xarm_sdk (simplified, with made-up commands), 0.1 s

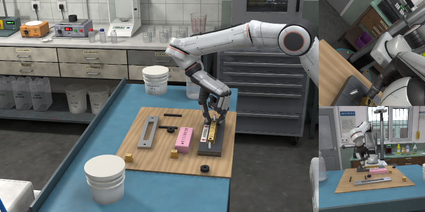R 538 -115 51, 0 21 -98, -100 -3 -1, 5, tips 22 48 176, 22 84 178, 9 64 89, -15 61 79, -32 59 72. Base. Camera 359 1329 795, 23 -87 -43, -97 -24 -4
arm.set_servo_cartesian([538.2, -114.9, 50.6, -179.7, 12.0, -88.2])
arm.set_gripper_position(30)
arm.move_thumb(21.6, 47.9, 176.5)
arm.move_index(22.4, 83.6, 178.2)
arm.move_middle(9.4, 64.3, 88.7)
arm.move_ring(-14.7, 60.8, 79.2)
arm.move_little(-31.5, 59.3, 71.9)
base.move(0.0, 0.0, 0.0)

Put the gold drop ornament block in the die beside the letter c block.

arm.set_servo_cartesian([538.2, -114.9, 51.0, -179.6, 12.0, -88.1])
arm.set_gripper_position(19)
arm.move_thumb(21.6, 46.9, 176.5)
arm.move_index(22.4, 84.6, 178.1)
arm.move_middle(9.3, 64.3, 88.5)
arm.move_ring(-14.2, 60.5, 79.5)
arm.move_little(-30.9, 59.2, 71.8)
base.move(0.0, 0.2, 0.0)
